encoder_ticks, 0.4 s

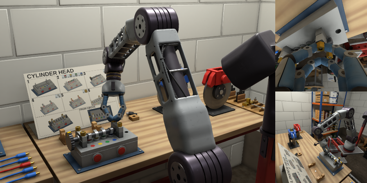R joints 71 29 91 12 87 110, 521 -431 139, 4 48 -88, -100 7 -1, 10, tips 18 -14 145, 18 12 146, -18 4 145, -18 -4 145. Torso joints 277. Base. Camera 550 650 591, -11 -95 -30, -99 12 -1
2851,2374,3085,2179,3036,3299,10,18,-14,145,18,12,146,-18,4,145,-18,-4,145,277,0,0,2048

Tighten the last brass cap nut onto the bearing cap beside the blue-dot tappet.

2928,2268,3256,2395,2802,3726,0,18,18,126,18,-31,113,-18,-36,110,-18,36,110,277,0,0,2048
